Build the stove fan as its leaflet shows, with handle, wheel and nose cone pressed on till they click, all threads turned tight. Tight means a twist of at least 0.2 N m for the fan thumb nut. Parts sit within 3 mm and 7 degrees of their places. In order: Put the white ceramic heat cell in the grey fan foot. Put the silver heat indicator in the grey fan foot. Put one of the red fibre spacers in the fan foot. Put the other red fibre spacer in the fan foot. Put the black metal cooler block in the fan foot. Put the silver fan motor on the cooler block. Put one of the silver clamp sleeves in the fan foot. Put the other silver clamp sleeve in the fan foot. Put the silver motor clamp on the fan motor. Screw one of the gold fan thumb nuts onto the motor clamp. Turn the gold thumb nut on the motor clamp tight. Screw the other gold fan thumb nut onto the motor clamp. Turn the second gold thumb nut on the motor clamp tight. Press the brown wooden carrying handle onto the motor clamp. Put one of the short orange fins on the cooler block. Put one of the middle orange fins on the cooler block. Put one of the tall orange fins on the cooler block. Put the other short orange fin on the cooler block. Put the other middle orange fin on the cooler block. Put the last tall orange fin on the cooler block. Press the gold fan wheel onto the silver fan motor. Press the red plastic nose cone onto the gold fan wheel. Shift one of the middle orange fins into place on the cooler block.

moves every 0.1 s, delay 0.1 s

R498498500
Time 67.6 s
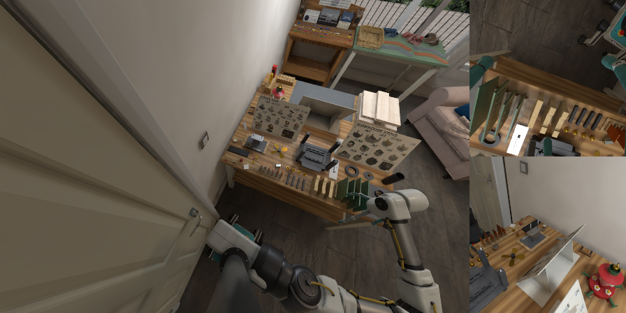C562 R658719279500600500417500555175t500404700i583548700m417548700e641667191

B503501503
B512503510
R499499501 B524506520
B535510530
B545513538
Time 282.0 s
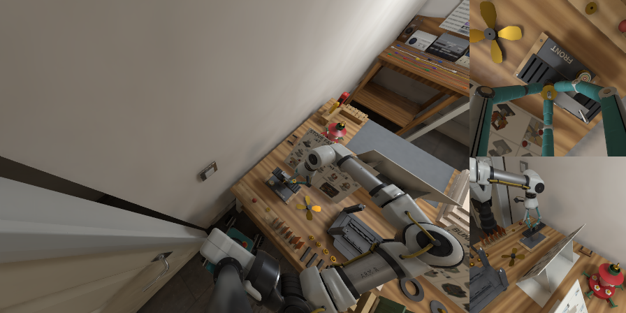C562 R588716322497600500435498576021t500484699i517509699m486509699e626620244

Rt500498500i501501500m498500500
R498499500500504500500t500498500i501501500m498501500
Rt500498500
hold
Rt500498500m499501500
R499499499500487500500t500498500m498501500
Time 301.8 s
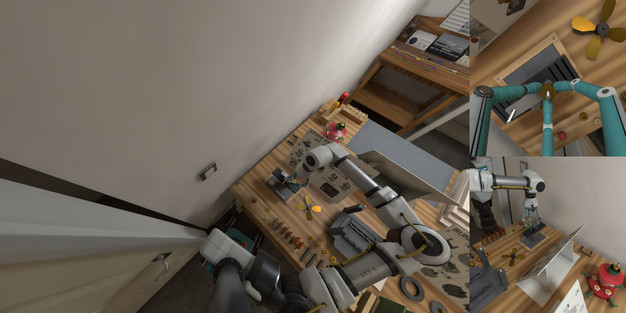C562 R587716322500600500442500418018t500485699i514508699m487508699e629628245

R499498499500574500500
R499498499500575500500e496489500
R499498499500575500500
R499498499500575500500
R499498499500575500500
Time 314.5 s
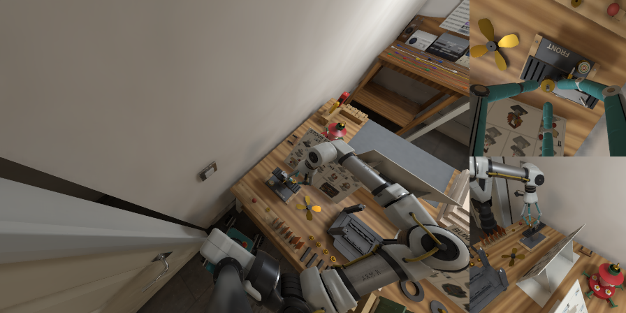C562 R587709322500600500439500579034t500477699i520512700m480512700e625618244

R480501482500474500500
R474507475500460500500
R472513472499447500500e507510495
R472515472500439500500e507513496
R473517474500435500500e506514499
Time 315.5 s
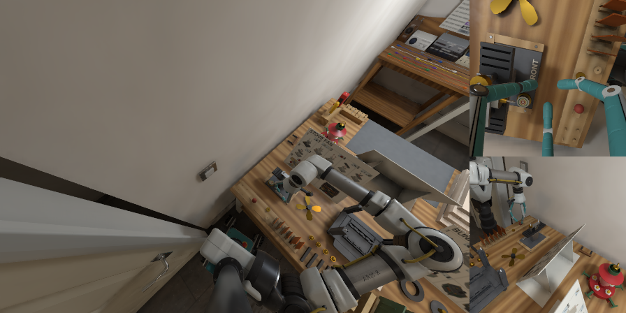C562 R568720304501600500418501443034t500476699i520512700m479512700e629626244

R478520479500433500500e504516504
R478522479500433500500e503517506
R478524479500433500500e501517508
R478528479499434500500e500519511
R478533480499436500500
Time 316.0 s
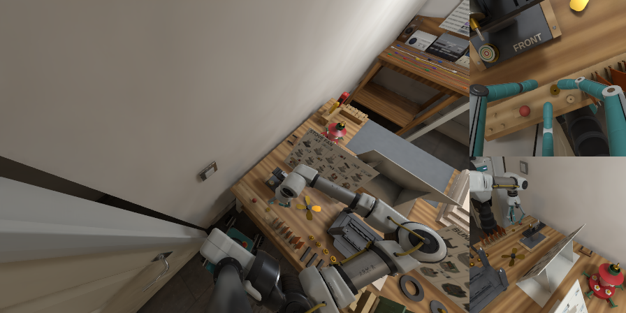C562 R559731294501600500509500400034t500476699i520512700m479512700e629632247

R480537481500442500500
R484535486500458500500
R489529490500476500500e498517510
R494519495e501510504
R497509497500496500500e502504499
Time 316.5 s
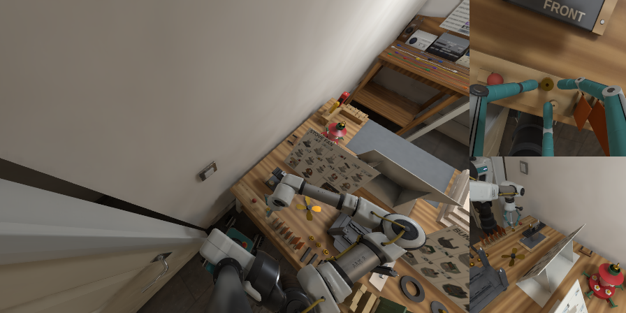C562 R554743289501600500552500415034t500476699i520512700m479512700e628640253

R498503499
hold
hold
hold
R499507500
R499514500
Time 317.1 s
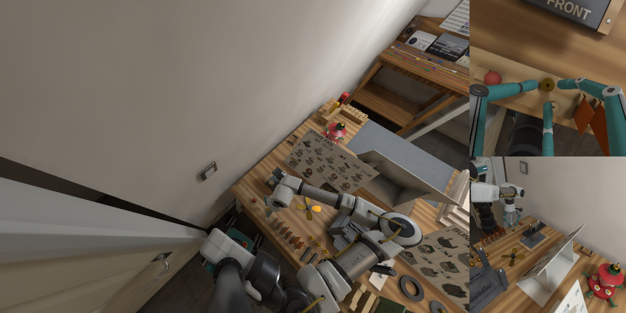C562 R554744290500600500553500415034t500476699i520512700m479512700e628641254

R499518500
R499517500
R499514499
R499512499
R499508500
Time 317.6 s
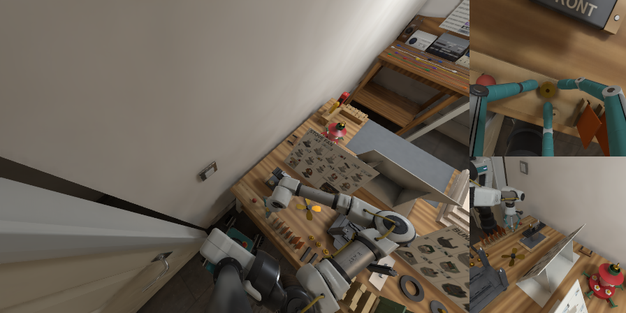C562 R554751289500600500553500415034t500476699i520512700m479512700e628646256

hold
hold
Rt500503500i497499500m502498500
Rt500505500i495497500m504497500
Rt500505500m504497500
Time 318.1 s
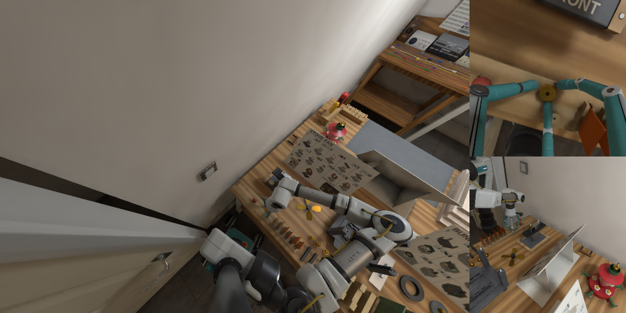C562 R554753290500600500553500415029t500479699i518510700m481511700e628646256

Rt500505500i496497500m504498500
Rt500505500i495497500m504498500
Rt500505500m504498500
Rt500501499i498499499m502499499
Rt500507497i490495496m510494496
Rt500513495i483490493m517490493
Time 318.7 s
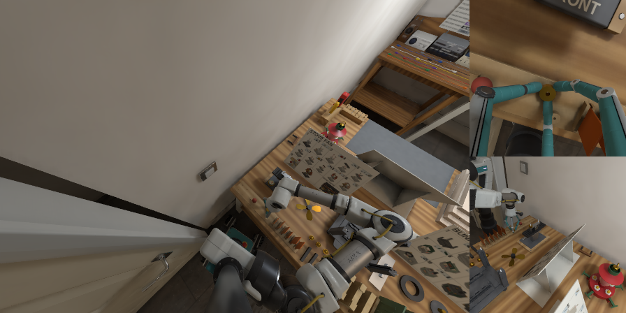C562 R554753290500600500553500415021t500483700i515508700m484509700e628646256

Rt500517494i479488491m521488491
Rt500511497i486492495m515491495
Rt500510497m515491494
Ri486492494
hold
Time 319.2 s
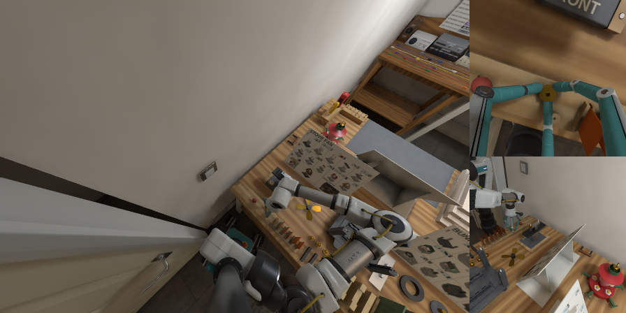C562 R554753290500600500553500415019t500485699i513507699m485509699e628646256

hold
R499492500
R499484500
R499475501500499500500
R500469504500495500500e504482489
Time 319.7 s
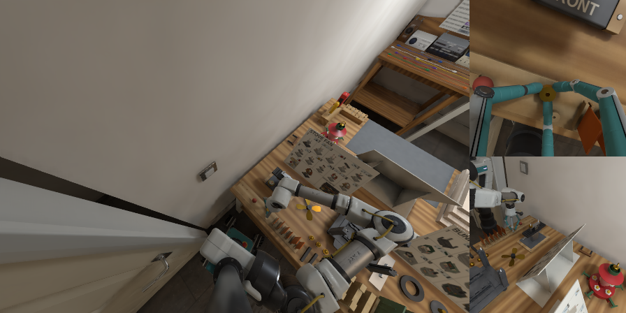C562 R554749290500600500553500416019t500485699i513507699m485509699e628644255

R504461513500483500500i486493495
R508455521500468500500
R512452530500453500500e501478488
R514453534500443500500i484493494m516490494
R515456536500438500500t500512496i482491493m518489492
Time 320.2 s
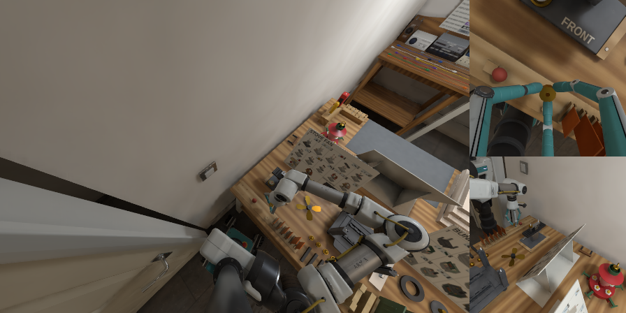C562 R557734297500600500581500441019t500485699i513507699m485508699e628635251

R515461536500436500500t500514495i480490492m521488491
R516464536500435500500t500515495m522488491
R515466537500435500500e497498504
R516467539500435499500e495495507
R517467541501435499500
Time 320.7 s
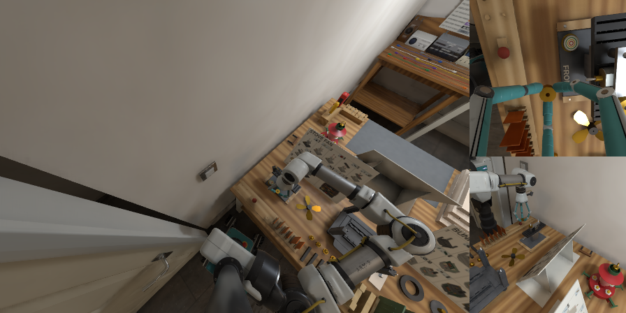C562 R564718312500600500596500528018t500485698i513508699m485509699e627634252

R518467544501436500500
R519468545500440500500
R518474543500450499500
R515481537500462499500
R510493526501477499500
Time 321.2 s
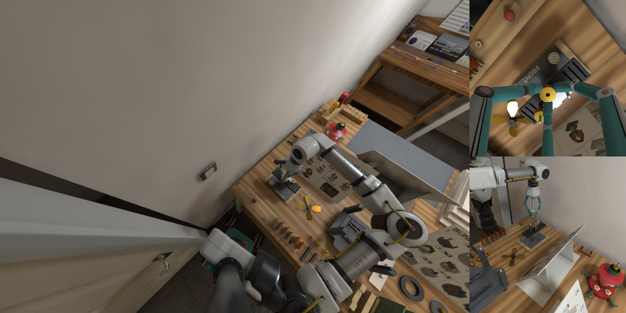C562 R573706330500600500544500590018t500485698i513508699m485509699e623633258

R506502515t500511497i482491493m518489493
R502505506t500509498i485493495m515491495
R500503502m516491494
Ri486493495
hold
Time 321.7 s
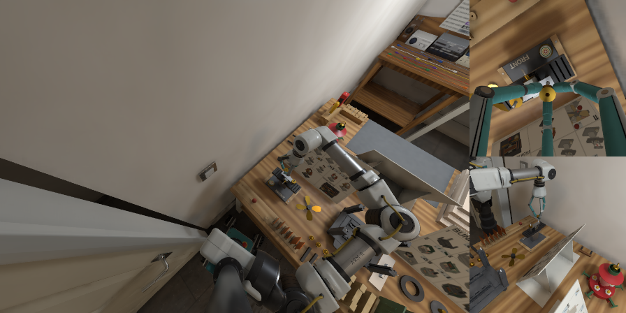C562 R575706335500600501531499595019t500485699i513508699m485508699e623635260

hold
R498502500
R498504500
R498506500e502501498
R498506500
R498506499
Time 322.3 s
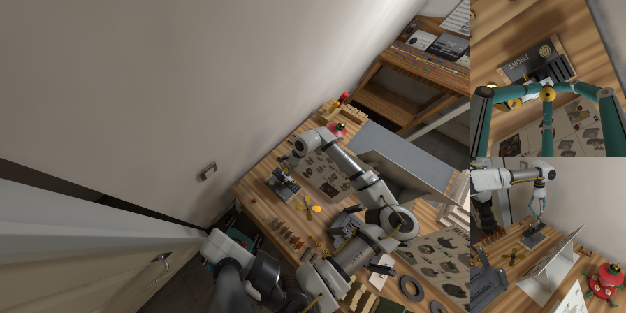C562 R575708335500600501531499595019t500485699i513508699m485508699e623635260

R498506499
hold
R499502500
hold
hold
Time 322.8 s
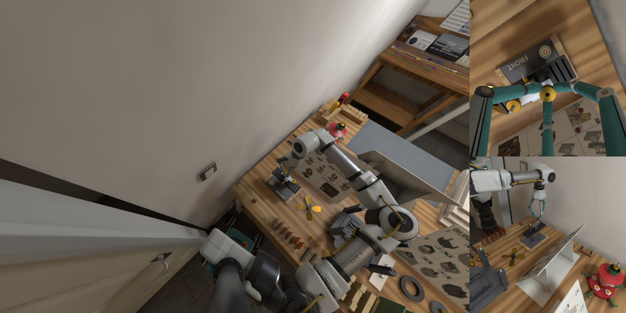C562 R575710335500600501531499595019t500485699i513508699m485508699e623635260

hold
R498502499
R498504499
R499507499
R499507500
R499508500
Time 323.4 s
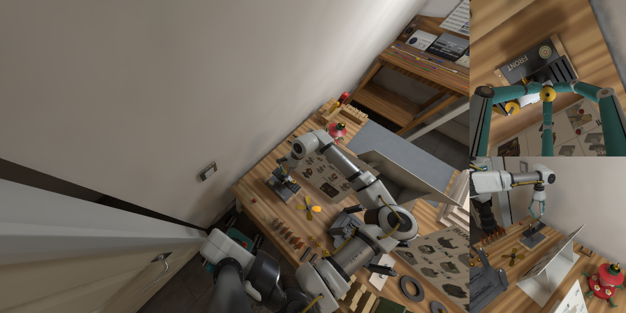C562 R575713335500600501531499595019t500485699i513508699m485508699e623637260

R498507500
R498507500
R498507500
hold
hold
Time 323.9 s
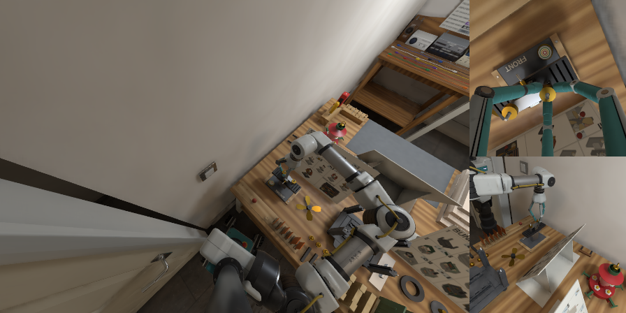C562 R575716335500600501531499595019t500484699i513508699m485508699e623638261

hold
R498500500501523500500t499510497i485493494m517491493
R498500500501547500500t499510497m518491493
R499500501500565500500t499512496i482492493m520489492e499492501
R499500501500572500500t499514495i480491492m522487491
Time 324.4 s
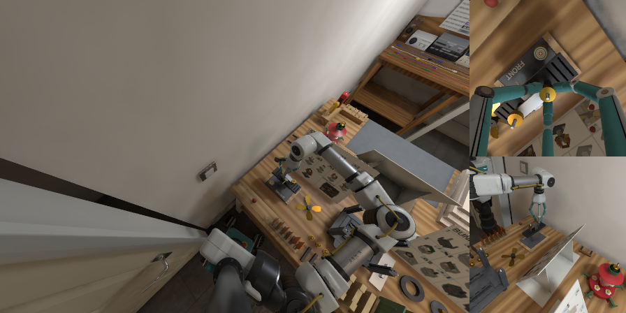C562 R575716336501600501573499568018t500485699i513507699m486509699e623637261

R499500501500574500500t499515495i477489491m524486490
R499500501500575500500t499515495
R499500501500575500500t499515495m523486490e496492502
R499500501500575500500t499515495i477490491
R499499501500575499500
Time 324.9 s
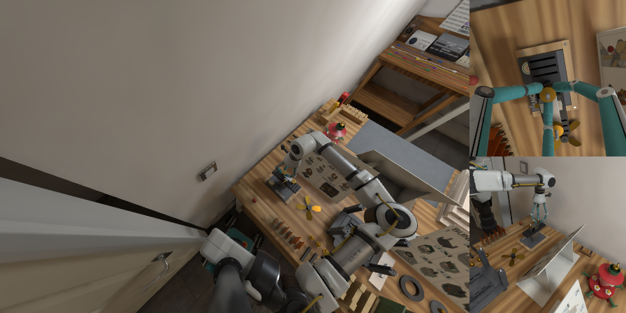C562 R575716336501600500598499480018t500485699i513507699m486509699e621633262

R500500500500575500500
R500500500500575500500e498492499
R500500500501575500500
R499499499500575499500
R499500499500575500500
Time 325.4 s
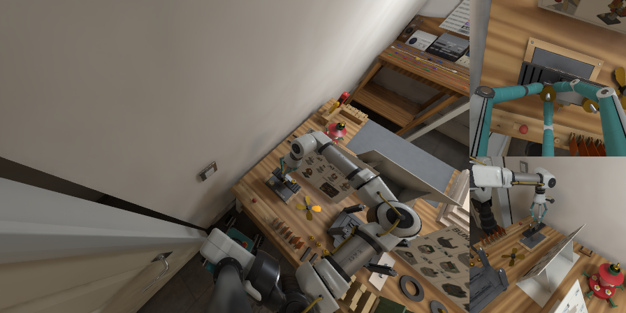C562 R576716336500600499529499404018t500485699i513507699m486509699e620630261

R499500499500575500500e498489497
R499500499500575500500
R499499499500575500500
R498500499500575500500
R498500499500575500500t499514495i476491490m523484489e496486497
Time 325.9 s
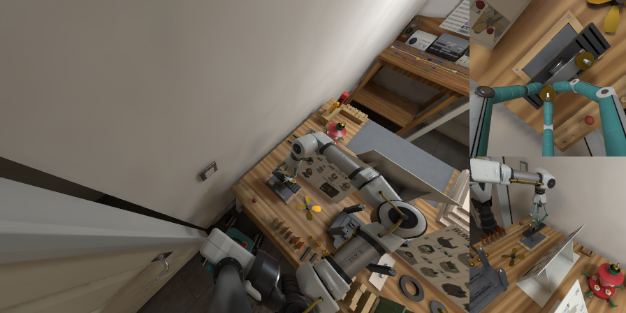C562 R576716336499600499430499428018t500485699i513507699m486509699e619625260

R498500499500575500500
R498499499500575500500
R498499499500575500500
R498500500500575500500
R498500500500572500500t499511497i482494494m517489493e491483499
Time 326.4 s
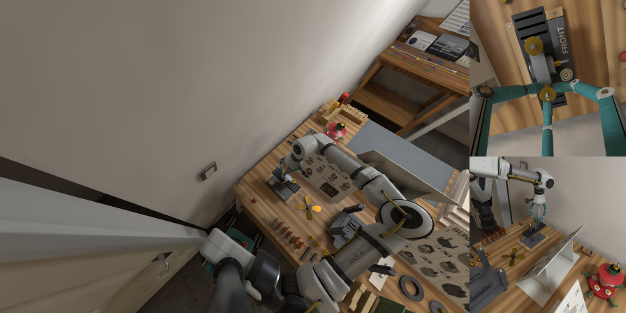C562 R576717335499600501407499536018t500485699i513507699m486508699e617618260

R498500500500559500500t500504499i494498498m506496498
R498499500500542500500t500499500i501500500m500501500
R498500500500524500500i501501500m499501500
Rt500499500i501501500m498501500
R498499500500504500500t500498500i501502500m498500500
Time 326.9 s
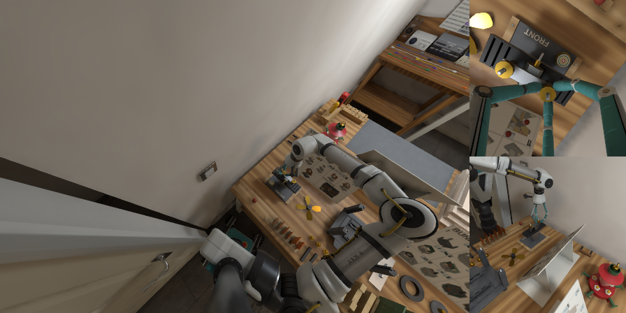C562 R575717335499600501434499575023t500483699i516508699m484510699e614613260

Rm498500500
Rm499500500
Rt500499500i502501500
R499499499500487500500t500498500i502501500
R499499499500464500500i502501500
R500499500500443500500i501501500m499501500
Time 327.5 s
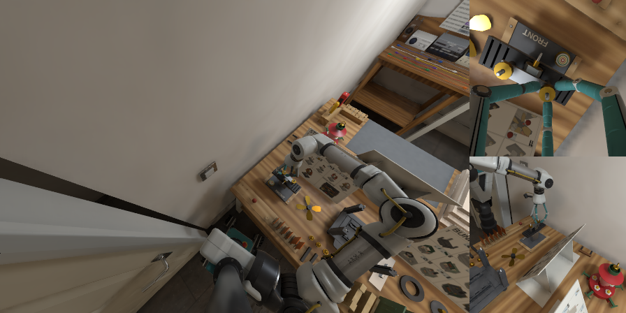C562 R575716335499600501429499571028t500480699i518510699m482510699e615615259

R500499500500431499500
R500499501500427499500
R499499500500426499500e507516502
R499499500500425499500
R498498501500425499500
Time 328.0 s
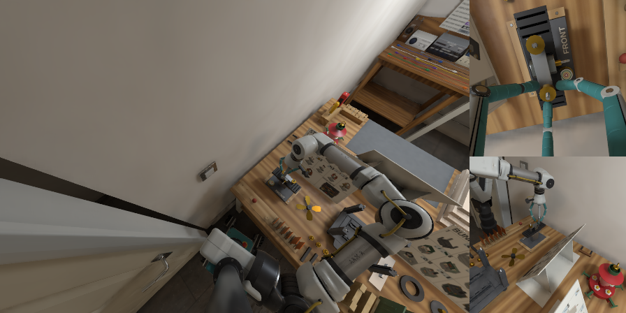C562 R576716335499600500402499481029t500479699i518511699m481511699e618622260

R498499500500425499500
R498498500500425500500
R498499500500424500500e506513499
R499498500501424500500
R498498500501424500500
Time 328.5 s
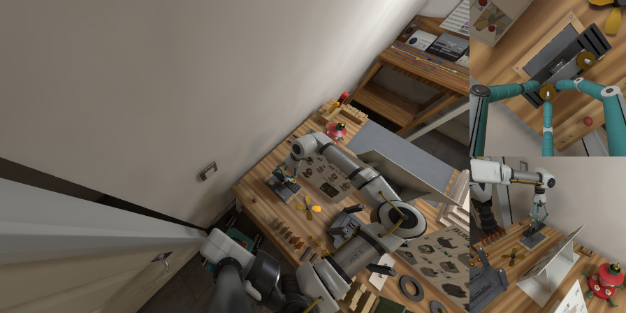C562 R576716335500600500470500405029t500479699i518511699m481511699e620627260

R498498499500425500500
R498499499500425500500e504511500
R499500500500425500500
R499499500500425500500
R499499499500425500500
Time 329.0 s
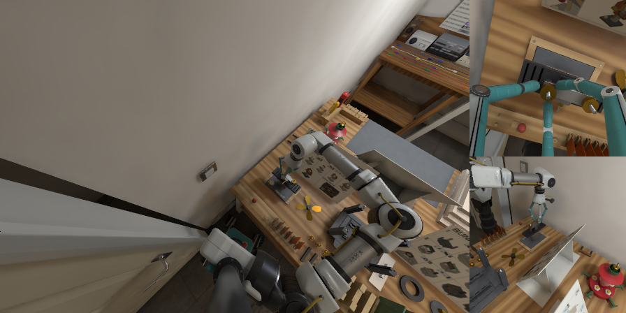C562 R576716336500600500569500428029t500479699i518511699m481511699e622632261

R499499500500424500500
R499499500500424500500e504510499
R498499500500424500500
R498498500501425500500
R498499499500425500500
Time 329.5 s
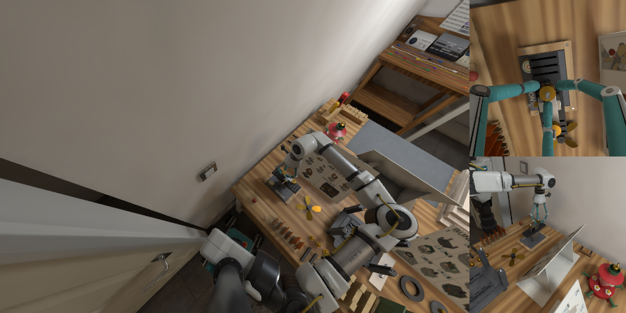C562 R575716335500600500596500527029t500479699i518511699m481511699e623636261

R499499499500425500500e502507500
R499499500500424500500
R499499500500424500500
R498499500500433500500t500504500i496498500m504498500
R498499500500449499500
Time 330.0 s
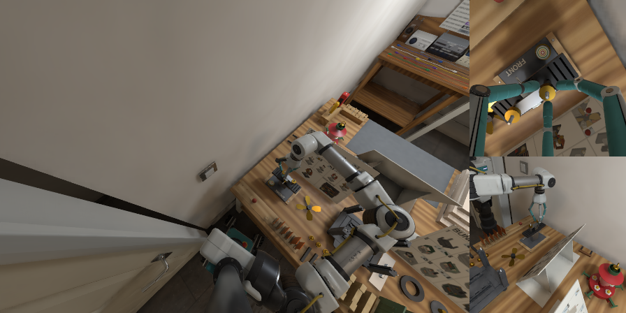C562 R575716335500600500522500598029t500479699i518511699m481511699e624639261

R498499500500467499500i496498500m504498500
Rt500499500i496497500m504498500
R499499499500493500500i496497500m504498500
Rt500501500i499499500m501499500
Rt500509497i491495496m508495496
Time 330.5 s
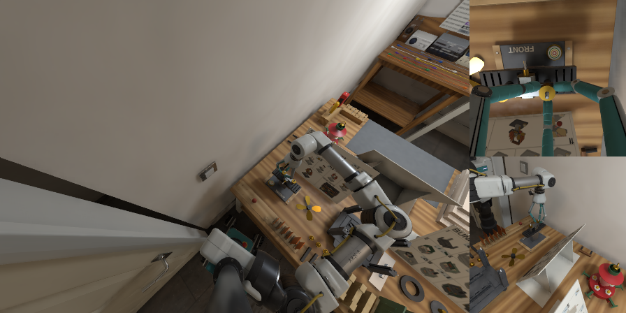C562 R575716335500600500484500599022t500480699i514508700m485508700e624640261

Rt500515495i482490492m517490492
R499499500500504500500t500518494i477486490m523487490
R499499500500524500500t500516495
R499499500500547500500e500494498
R499499500500565500500t500513496i481491492m518489493
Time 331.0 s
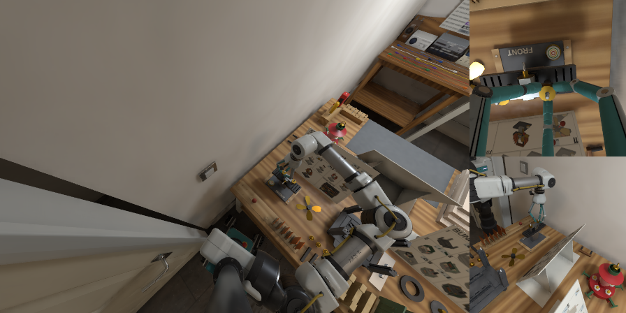C562 R575716335500600500506500600018t500484698i514506699m487509699e624640261

R498499500500572500500t500510497i483494494m514490495
R498499500500574500500t500511497i481494493m514489494
R498499500500575500500t500513496i479493492m517488493e499492500
R498499500500576500500t500515495i477491491m520487491
R498499499500576500500t500516495m522487491
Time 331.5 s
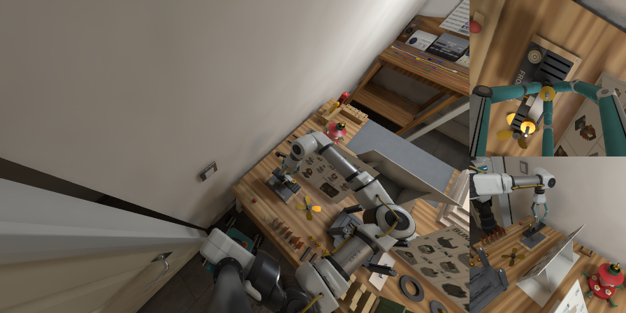C562 R576716336500600500589500545019t500484698i513507699m486508699e623637261

R498499499500576500500
R499499500500576500500i477490490m521486491e498491499
R499499500500576500500
R498499500500575499500
R498499499500575500500e497489499
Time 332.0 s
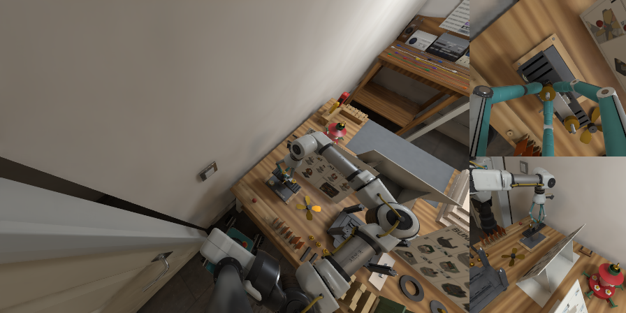C562 R576716336500600500582500442018t500484698i513508699m487509699e622633261

R498499500500575500500i476491490
R498499500500576500500
R498499500500576500500
R498499500500576500500
R498499500500576500500e496488499
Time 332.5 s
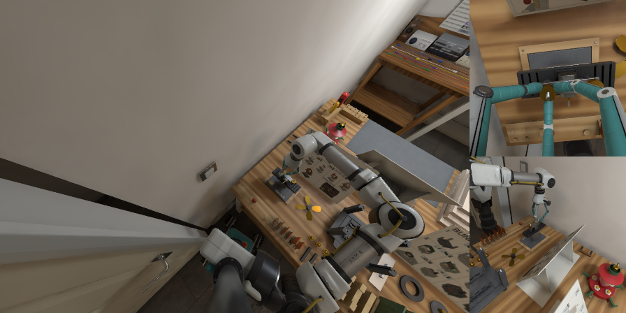C562 R575716336500600500488500401018t500485698i513508699m487509699e620628260

R498499500500576499500t500514495i476491491
R498499500500575499500
R498499500500575500500
R498499500500575500500e494486499
R498499500500576500500
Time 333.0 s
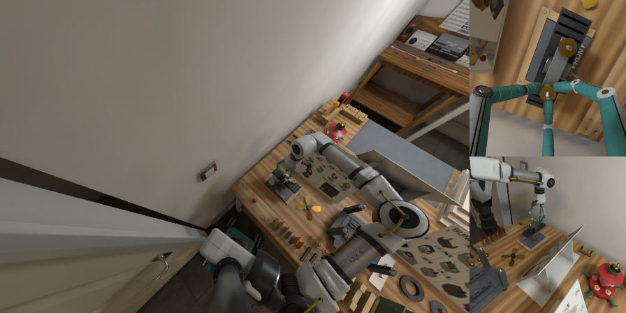C562 R575716335500600500407500463018t500484698i513508699m487509699e618622260

R498499500500576500500i475492490m522486490
R498499500500576500500
R498499501500573500500t500511496i481494493m517490493
R498499501500560499500t500504499i494498498m506497498
R499499501500543499500t500499500i501500500m500501500
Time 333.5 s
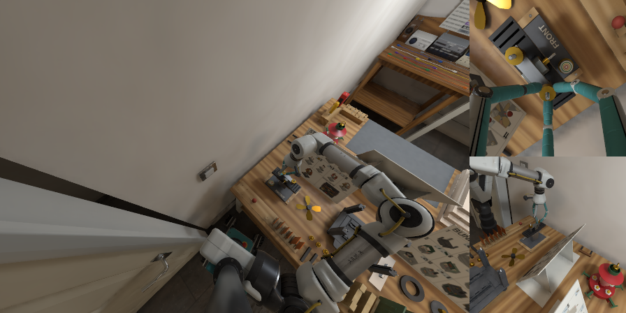C562 R575716335500600500421500561019t500483698i514508699m487509699e614616261

R499499500500524500500t500499500i501501500m499501500
R499499500500511500500t500499500i501502500m498501500
Rt500499500i501502500m498500500
Rt500499500
hold
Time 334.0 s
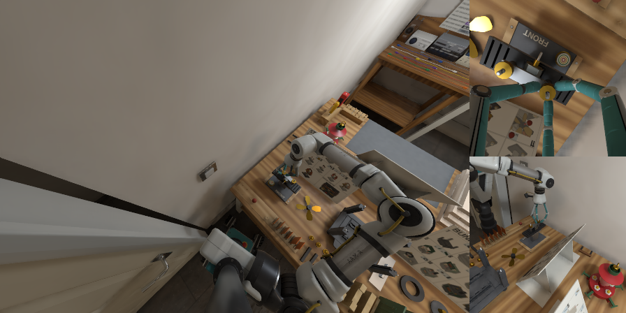C562 R575716335500600500435500576025t500481699i517510699m484510699e614615260

Rm499501500
R499499499500487500500i502501500m498501500e502502499
R499499499500464500500t500499501
R498499499500443500500m498500500
R498499500500431500500t500499501
R499499500500427500500t500499500
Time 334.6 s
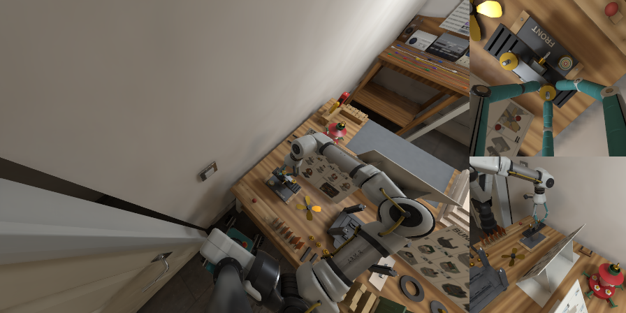C562 R575716335500600500410500544029t500480699i518511700m482511699e616618260

R499499500500425500500e509516499
R499499499500425500500
R499499499500424500500
R498499499500424500500
R499499500500424500500
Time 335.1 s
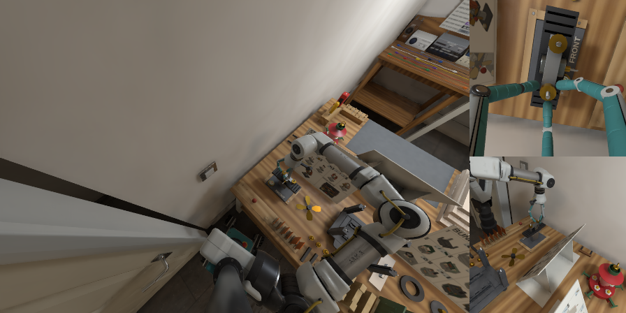C562 R575716335500600500418500442030t500479699i519511700m481511699e619624260

R498499500500425500500e506514500
R499499500500425499500
R498499500501425500500
R499499500501424500500
R499499499500424500500e504512500
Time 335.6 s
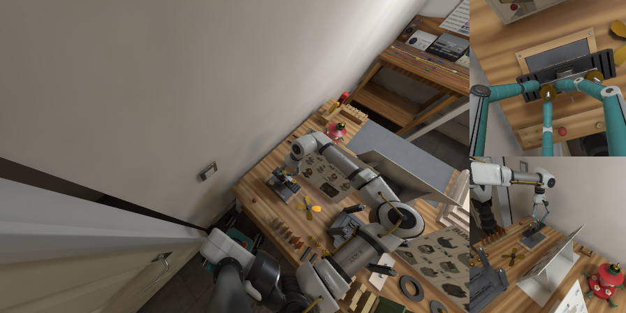C562 R576716336500600500512500401030t500479699i519511700m481511699e621630260

R499499500500424500500
R498499499500424500500
R498499500500425500500
R499499500500425500500e503510500
R498499499500425500500
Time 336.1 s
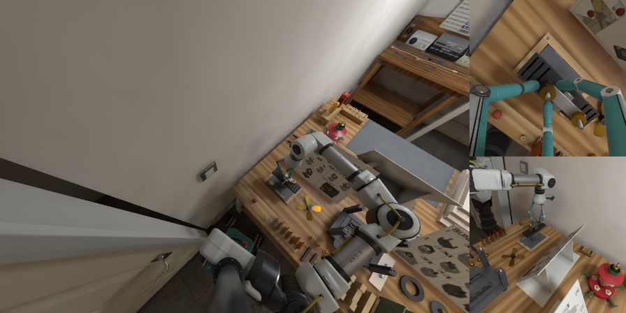C562 R575716335500600500593500464030t500479699i519511700m481510699e622635261

R498499500500424500500
R499499500500424500500e503509498
R499499499500424500500
R498499500500424500500
R498499500500424500500
